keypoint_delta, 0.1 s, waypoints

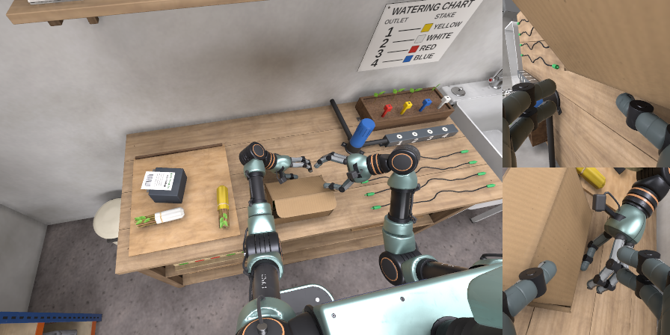R 243 716 403, -72 68 17, -37 -58 73, 58, tips 0 -38 146, 12 37 147, -12 37 146. L 197 834 482, 82 57 5, -57 82 -8, 57, tips 0 38 146, 12 -36 146, -12 -37 147. Base. Camera 922, 0 86 52, 100 0 0

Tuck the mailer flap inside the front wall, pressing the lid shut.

R492513488469468474501503494i500499500m500500500 L500500499501497502496504501t500501500i500500500m500499500 B500500500
